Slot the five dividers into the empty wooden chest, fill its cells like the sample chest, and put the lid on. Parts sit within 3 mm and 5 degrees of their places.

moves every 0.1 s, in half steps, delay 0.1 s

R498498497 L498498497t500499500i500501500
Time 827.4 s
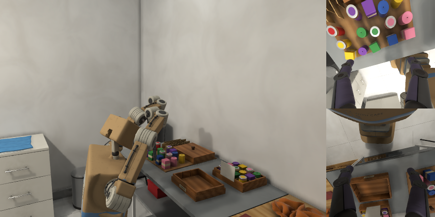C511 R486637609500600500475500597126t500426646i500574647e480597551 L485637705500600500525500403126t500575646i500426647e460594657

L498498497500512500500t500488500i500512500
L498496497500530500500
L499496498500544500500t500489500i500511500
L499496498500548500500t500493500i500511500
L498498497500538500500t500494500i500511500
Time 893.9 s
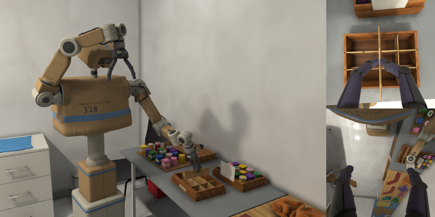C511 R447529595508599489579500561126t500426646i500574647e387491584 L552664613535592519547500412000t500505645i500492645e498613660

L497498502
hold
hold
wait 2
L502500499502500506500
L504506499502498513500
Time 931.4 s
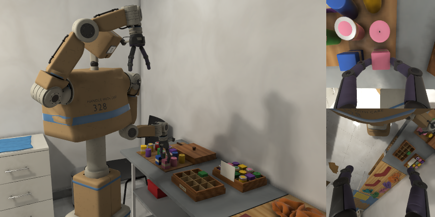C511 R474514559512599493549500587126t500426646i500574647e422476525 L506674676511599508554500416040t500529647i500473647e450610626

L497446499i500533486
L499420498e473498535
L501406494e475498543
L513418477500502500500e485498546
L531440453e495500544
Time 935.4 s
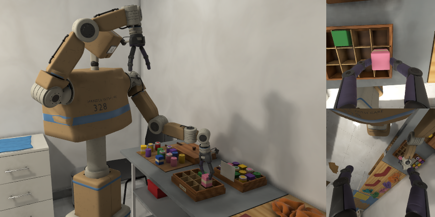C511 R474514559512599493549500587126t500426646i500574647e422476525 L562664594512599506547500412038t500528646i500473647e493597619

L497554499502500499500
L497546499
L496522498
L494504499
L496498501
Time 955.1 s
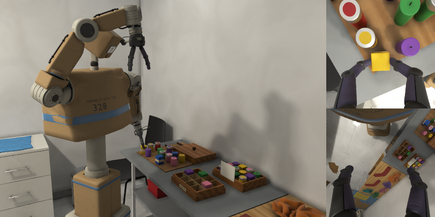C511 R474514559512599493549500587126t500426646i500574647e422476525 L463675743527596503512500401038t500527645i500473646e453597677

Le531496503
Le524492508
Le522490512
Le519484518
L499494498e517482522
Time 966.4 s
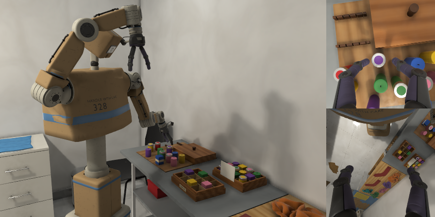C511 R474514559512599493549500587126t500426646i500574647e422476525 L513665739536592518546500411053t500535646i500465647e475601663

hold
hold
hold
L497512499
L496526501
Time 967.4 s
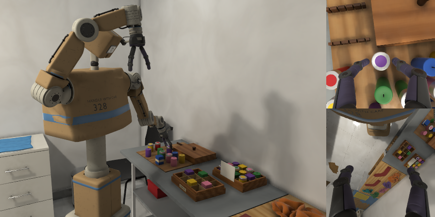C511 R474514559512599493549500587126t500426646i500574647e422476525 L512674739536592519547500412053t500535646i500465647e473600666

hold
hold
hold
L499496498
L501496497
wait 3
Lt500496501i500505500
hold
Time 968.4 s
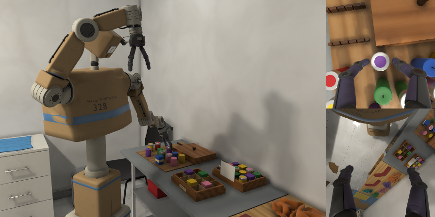C511 R474514559512599493549500587126t500426646i500574647e422476525 L513675739536591519547500412053t500535646i500465647e473600666

Lt500496501i500505500
Lt500495500i500505500
Lt500494500i500505500
Lt500494500i500506500
Lt500496499i500506499
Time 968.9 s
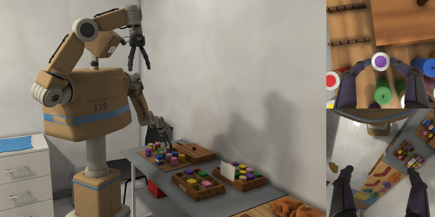C511 R474514559512599493549500587126t500426646i500574647e422476525 L513675739536592519547500412041t500529646i500471647e473600666

Lt500488496i500519494
Lt500480492i500530488
Lt500478491i500533486
L497482499t500477492i500533487
L497460499
L497432499i500533486
L497408499
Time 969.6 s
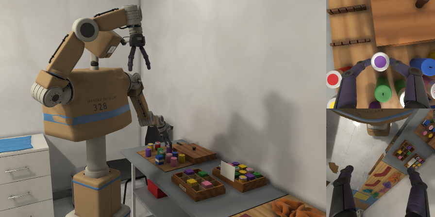C511 R474514559512599493549500587126t500426646i500574647e422476525 L513671739536592519547500412037t500527646i500473646e473601665

L505404485499502498500
L515424461499504498500
L526452435500504500500
L536472414500504500500
L542486400500506500500
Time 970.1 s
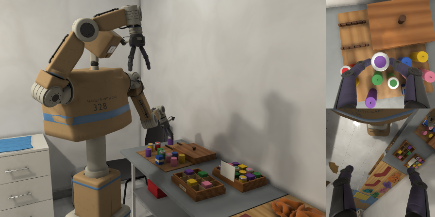C511 R474514559512599493549500587126t500426646i500574647e422476525 L516653732536591519545500411037t500527646i500473646e479603655

L544494396500506500500
L544498396499506498500
L542498400499506498500
L542498400497506499500
L542498400497506499500
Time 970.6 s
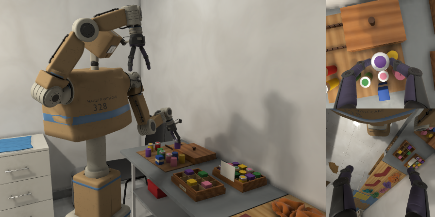C511 R474514559512599493549500587126t500426646i500574647e422476525 L528651706537591517541501409037t500527646i500473646e475607636

L544496396499506498500
L545496398500506500500
L545496398500506500500
L544496396499506498500
L544496396499506498500
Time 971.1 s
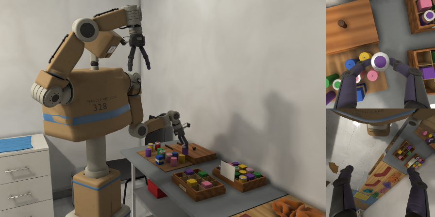C511 R474514559512599493549500587126t500426646i500574647e422476525 L540651679537592515536501407037t500527646i500473646e462610633

L546496395499506498500
L545496398499506498500
L545496398499506498500
L544494399499506498500
L545494398499506498500
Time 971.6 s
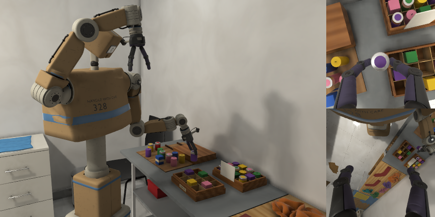C511 R474514559512599493549500587126t500426646i500574647e422476525 L551652652538591514532501405037t500527646i500473646e462609644

L544494399500506500500
L545494401500506500500
L545494398497506499500
L544494396497506499500e565482460
L544496399499508498500
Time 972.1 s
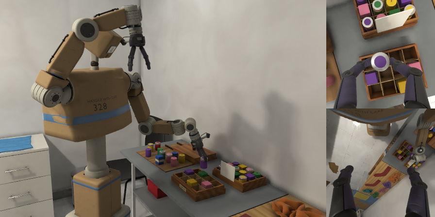C511 R474514559512599493549500587126t500426646i500574647e422476525 L564652626539592512528501404037t500527646i500473646e478606642

L544500399
L537508411497506499500
L526516437
L513520462500504500500
L503518483
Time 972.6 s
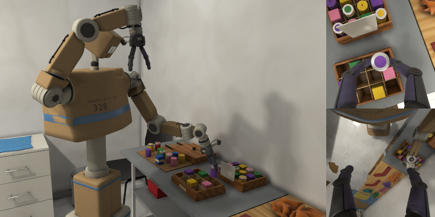C511 R474514559512599493549500587126t500426646i500574647e421476525 L574654604539592510523500403037t500527646i500473646e491600630

L498510497
L496504501
L496500501
hold
hold
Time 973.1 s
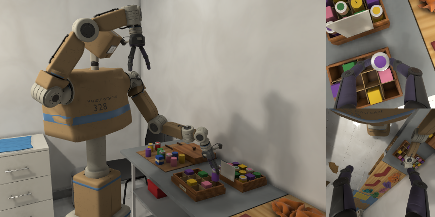C511 R474514559512599493549500587126t500426646i500574647e421476525 L575658601539592509522501402037t500527646i500473646e492599627

hold
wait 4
L496494501
hold
hold
hold
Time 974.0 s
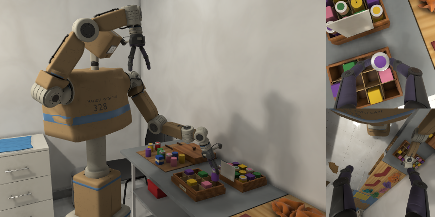C511 R474514559512599493549500587126t500426646i500574647e421476525 L575658601539592509522500402037t500527646i500473646e492599628

L497508499
L499522498
L499540498
L496552498
L494552499
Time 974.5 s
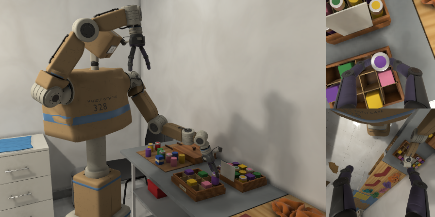C511 R474514559512599493549500587126t500426646i500574647e421476525 L575665601539592509522501402037t500527646i500473646e492599626

L496544501502500499500
L497528499
L497514499500500500500
hold
hold
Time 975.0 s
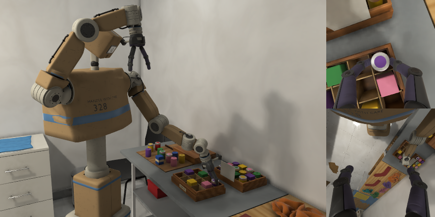C511 R474514559512599493549500587126t500426646i500574647e421476525 L575674600539592510522501402037t500527646i500473646e494597622

L496496501
hold
Lt500484495i500526491
Lt500494499i500509498
Lt500501500i500499500
Lt500503500i500497500
Lt500505500i500495500
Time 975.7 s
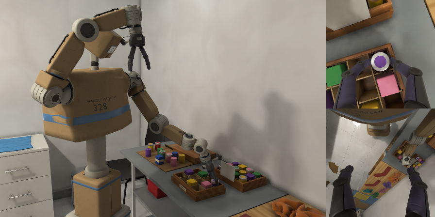C511 R474514559512599493549500587126t500426646i500574647e422476525 L575674601539592510522501402039t500528646i500472647e494597622

Lt500507500i500494500
Lt500509500i500494500
Lt500508500i500494500
L497494499t500504500
L497474499t500504501i500499500
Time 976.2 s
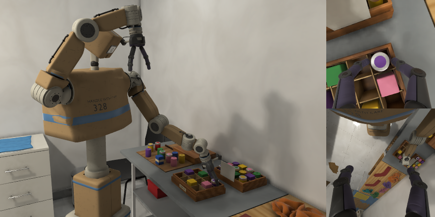C511 R474514559512599493549500587126t500426646i500574647e422476525 L575674601539592510522501402052t500534645i500465647e494597622

L495450503t500500501i500501500e495506522
L483438521500496500500t500498500i500502500e483516540
L467440544501494502500
L451458571499492503500
L440476587499490503500
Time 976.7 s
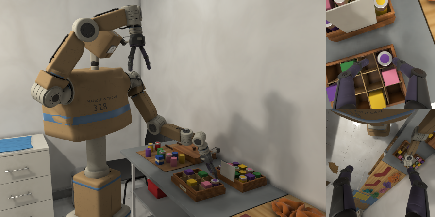C511 R474514559512599493549500587126t500426646i500574647e421476525 L572664605538592511524501403054t500536646i500465646e489601630

L436490595499490503500
L435494598499490503500
L434498599499490503500
L434498596501490502500
L434498599501490502500
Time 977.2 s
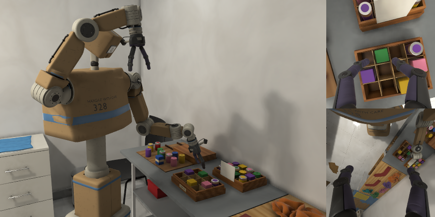C511 R474514559512599493549500587126t500426646i500574647e422476525 L556661629536593512532500405053t500535646i500465646e471608644

L434498596499490503500
L432498597499490503500
L436498595501490502500
L437496597501490502500
L435496598501490504500
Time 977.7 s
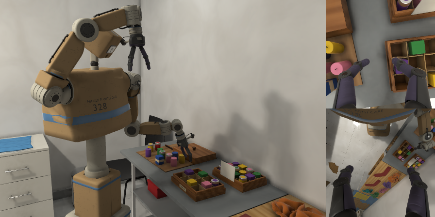C511 R474514559512599493549500587126t500426646i500574647e422476525 L540661655533593514540500408053t500535646i500465646e452610643

L436498595499490503500
L434498599501490502500
L434498599501490502500
L435496598499490503500
L435496598499490503500
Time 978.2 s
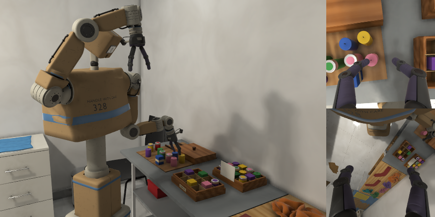C511 R474514559512599493549500587126t500426646i500574647e422476525 L523661680530594516547500412053t500535646i500465646e453610627

L437496597499490503500
L436496600501490502500
L437496597499490503500
L437494597499490503500
L435494598499488503500
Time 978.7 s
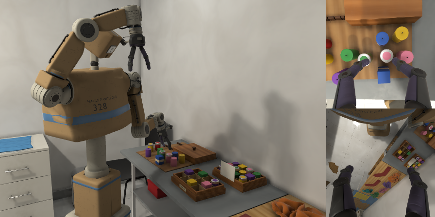C511 R474514559512599493549500587126t500426646i500574647e422476525 L506661706527595517555500416053t500535646i500465646e468609632

L436496595499490503500
L435496598499490503500
L436494595499490503500e478484594
L434496599499490503500
L435500593499490503500
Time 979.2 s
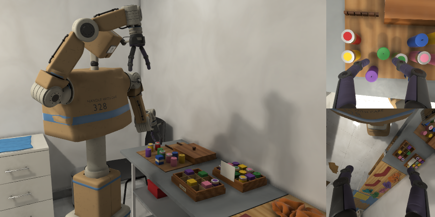C511 R474514559512599493549500587126t500426646i500574647e422476525 L489661732523596518562500422053t500535646i500465646e469606654

L438506591501490502500
L451518568501492502500
L469528540
L484526515
L493516504
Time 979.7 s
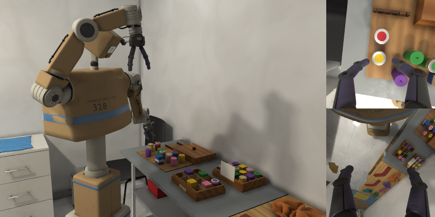C511 R474514559512599493549500587126t500426646i500574647e422476525 L476665751521596518567500426053t500535646i500465646e461599674

L499506498500498500500
hold
hold
hold
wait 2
L499496496
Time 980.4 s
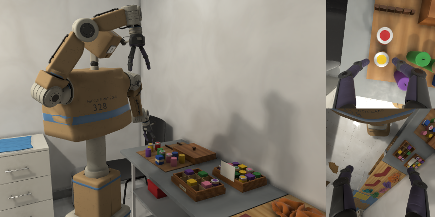C511 R474514559512599493549500587126t500426646i500574647e422476525 L476668752520596518568500427053t500535646i500465646e460598675

hold
hold
L499498498
hold
L497500499
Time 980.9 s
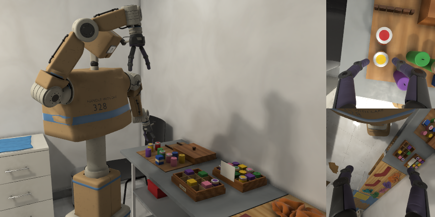C511 R474514559512599493549500587126t500426646i500574647e422476525 L476668752520596518568500427053t500535646i500465646e460598675

L499510498
L499524496
L499528496
L499524498
L497510499
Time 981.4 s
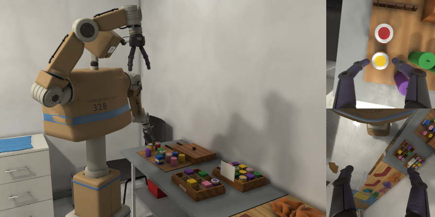C511 R474514559512599493549500587126t500426646i500574647e422476525 L476673751520596518568500427053t500535646i500465646e459598676

L497502499
hold
hold
Lt500495500i500505500
hold
Li500505500
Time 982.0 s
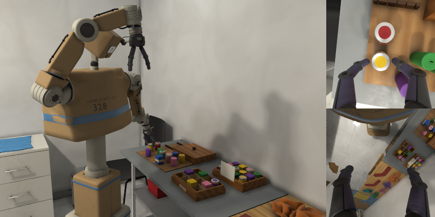C511 R474514559512599493549500587126t500426646i500574647e422476525 L476675752520596518568500427052t500535646i500466647e459597676

Lt500495500i500505500
Li500505500
Lt500495500i500505500
Li500506498
Lt500488497i500518495
Lt500480493i500529489
